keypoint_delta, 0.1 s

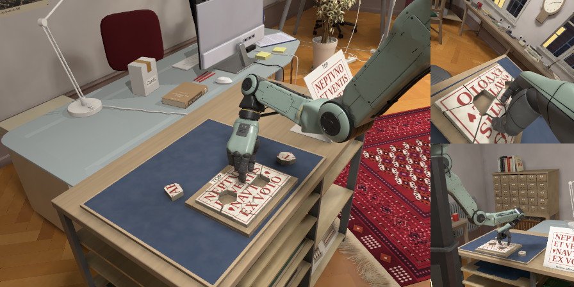R 60 718 930, 0 100 0, -44 0 -90, 26, tips 20 25 148, 19 86 150, 8 54 76, -13 51 67. Base. Camera 777, -3 55 84, 100 5 0

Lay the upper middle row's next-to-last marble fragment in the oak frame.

R504493503509499509493500492t500491500i500510500m500498507r500498506 B500500500
